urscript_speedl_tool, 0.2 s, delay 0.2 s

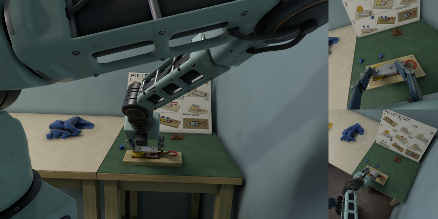R -51 307 679, 2 71 71, 100 -1 -1, 79. Base. Camera 364, 1 25 97, 100 -4 0

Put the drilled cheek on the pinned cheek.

speedl(in_tool([0.000, 0.000, 0.000, 0.00, 0.00, 0.00]), a=5)
rq_move(89)
set_base([0.000, 0.000, 0.00])
